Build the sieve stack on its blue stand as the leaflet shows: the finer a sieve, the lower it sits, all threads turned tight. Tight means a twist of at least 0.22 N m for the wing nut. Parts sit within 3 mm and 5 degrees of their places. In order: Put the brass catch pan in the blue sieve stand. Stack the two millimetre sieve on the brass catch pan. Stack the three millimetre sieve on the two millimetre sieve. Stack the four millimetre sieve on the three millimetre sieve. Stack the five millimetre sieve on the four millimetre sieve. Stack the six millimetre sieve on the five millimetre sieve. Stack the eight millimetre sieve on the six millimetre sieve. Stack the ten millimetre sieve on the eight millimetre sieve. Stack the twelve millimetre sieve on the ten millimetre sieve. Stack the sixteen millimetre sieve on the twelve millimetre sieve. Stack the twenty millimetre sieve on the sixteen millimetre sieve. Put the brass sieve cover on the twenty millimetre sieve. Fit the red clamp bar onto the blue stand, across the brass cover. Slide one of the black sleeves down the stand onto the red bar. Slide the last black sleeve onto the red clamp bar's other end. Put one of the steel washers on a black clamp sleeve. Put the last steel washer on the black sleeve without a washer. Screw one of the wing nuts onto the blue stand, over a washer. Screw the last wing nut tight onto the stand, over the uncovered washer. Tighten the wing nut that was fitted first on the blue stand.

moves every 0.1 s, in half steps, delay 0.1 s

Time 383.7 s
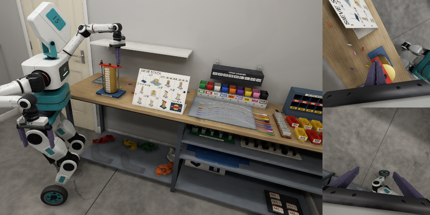C527 R351679459500600500400500499128e276618462 L418612653500600500427500432003e348559676

L500500500500596500500
L500500500500596500500
L500500500500596500500e507512507
L500500500500596500500
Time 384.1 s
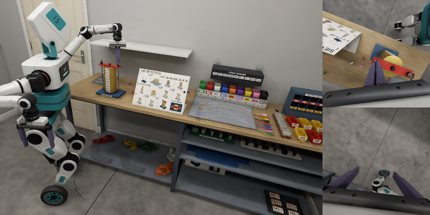C527 R351679459500600500400500499128e276618462 L418612653500600500401500487003e350562679

L500500500500598500500
L500500500500598500500
L500500500500598500500
L500500500500598500500
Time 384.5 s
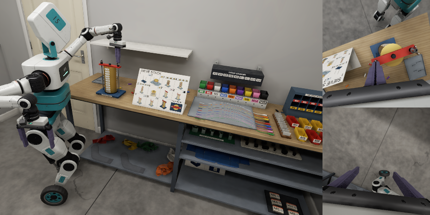C527 R351679459500600500400500499128e276619462 L418612653500600500416500555003e352565681

L500500500500590500500e504508507
L500500500500556500500
L500500500500522500500
hold
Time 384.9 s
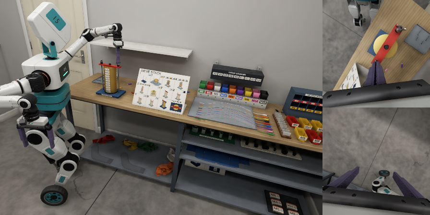C527 R351679459500600500400500499128e276618462 L418612653500600501462499592003e353567682

hold
L500500500498542501500
L500500500498582501500
L500500500500596500500
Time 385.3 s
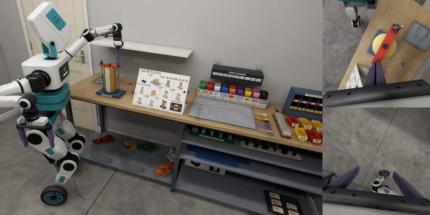C527 R351679459500600500400500499128e276618462 L418612653500600500473500596003e353568682

L500500500500596500500
L500498500500598500500e505508504
L500498500498592501500
L500498500500560500500
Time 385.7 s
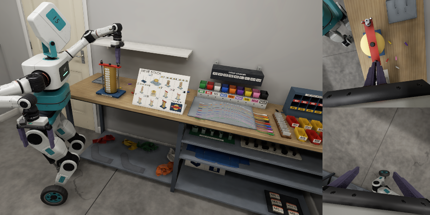C527 R351679459500600500400500499128e276618462 L418612653500600500542500591007e355570684

hold
L500500500
hold
L500500500500506500533
hold
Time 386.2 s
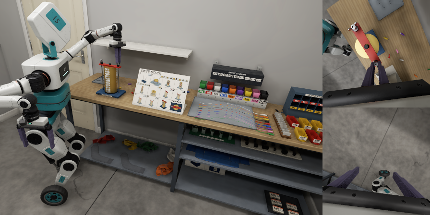C527 R351679459500600500400500499128e276618462 L418612653500600500563500578013e355571684

hold
L500500500500504500500
hold
hold
L500498500
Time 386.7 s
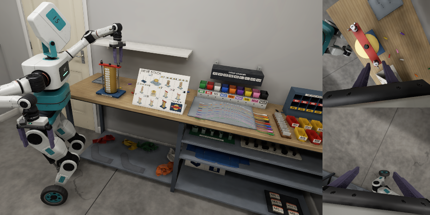C527 R351679459500600500400500499128e276618462 L418612653500600500563500577046e355571684

L498484501e493486490
L494470506e486474486
L479472523e469472504
L462482547e455482530
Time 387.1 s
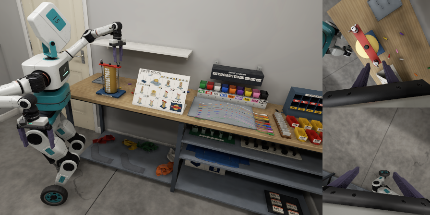C527 R351679459500600500400500499128e276618462 L418608654500600500564500577046e354568682

L449490567e446496552
L440492576e443506562
L436494578e442512560
L438494577e443518555
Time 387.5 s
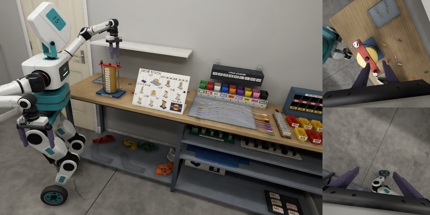C527 R351679459500600500400500499128e276618462 L408606666500600500564500577046e343567692

L440494576e445520548
L442494572e447516540
L452494558e453506526
L465496542e463498513
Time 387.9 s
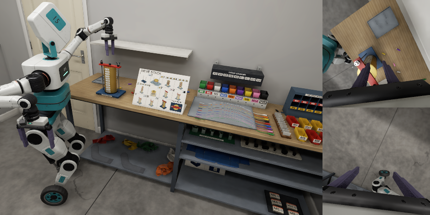C527 R351679459500600500400500499128e276618462 L394604683501600500564500577046e330571703

L483498521e479496504
L496500508
hold
L500500500
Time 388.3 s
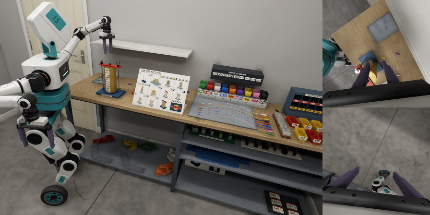C527 R351679459500600500400500499128e276618462 L390604689500600500564500577046e325571705

hold
hold
hold
hold
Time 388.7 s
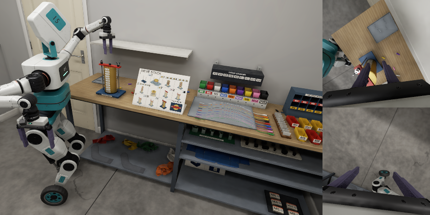C527 R351679459500600500400500499128e276618462 L390604689500600500564500577046e325571705

hold
hold
hold
hold
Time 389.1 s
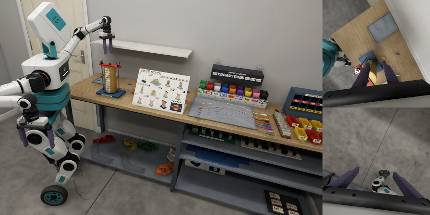C527 R351679459500600500400500499128e276618462 L390604689500600500564500577046e325571705

done
